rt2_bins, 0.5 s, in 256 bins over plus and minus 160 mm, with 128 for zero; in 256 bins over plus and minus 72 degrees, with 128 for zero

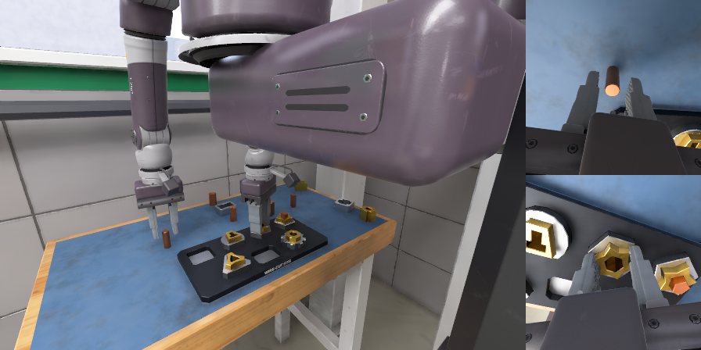R 306 21 842, 0 0 -100, 50 -87 0, 36. L 406 224 847, 0 0 -100, -12 -99 0, 32. Base. Camera -139 320 1134, 78 -55 -29, -57 -82 -1

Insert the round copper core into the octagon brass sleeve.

0 128 127 130 128 128 128 123 128 128 130 128 128 129 255 128 128 128
